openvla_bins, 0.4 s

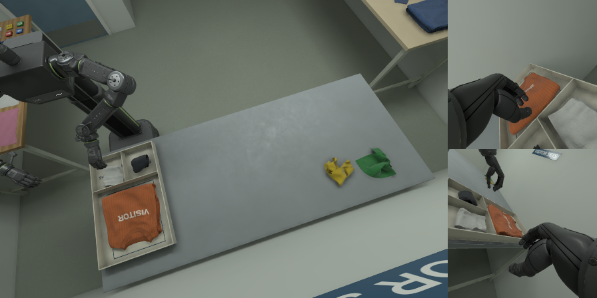R -986 163 1067, 40 48 78, 80 25 -55, 41, tips 13 12 105, 18 65 105, 4 66 106, -10 66 102, -24 67 92. L -652 84 1069, 10 56 82, -11 -81 57, 12, tips 13 -27 104, 18 -52 106, 4 -51 105, -11 -52 102, -23 -54 92. Base. Camera 1187, -7 -35 -93

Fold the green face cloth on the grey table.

129 128 128 128 128 128 130 128 128 128 128 128 128 128 128 128 128 128 128 128 128 128 129 128 128 128 128 128 38 128 128 128 128 128 128 128 128 128 128 128 128 128 128 128 135 167 128
